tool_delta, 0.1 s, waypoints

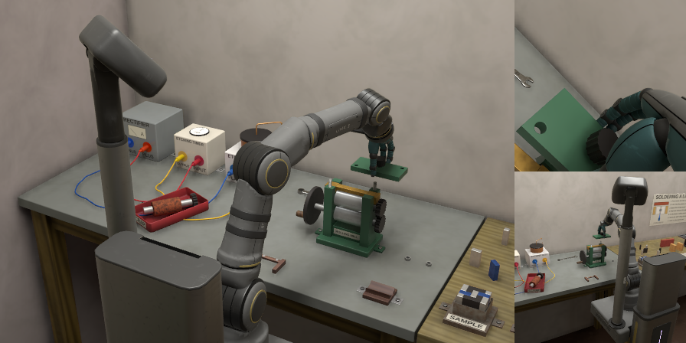R 276 748 1498, -1 100 0, 52 0 86, 52, tips 13 7 105, 17 71 105, 4 71 105. Base. Camera 961, -1 45 89, 100 1 0

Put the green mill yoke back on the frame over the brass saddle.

R553479516500499499485t502527495i499481497m500490498 B500500500
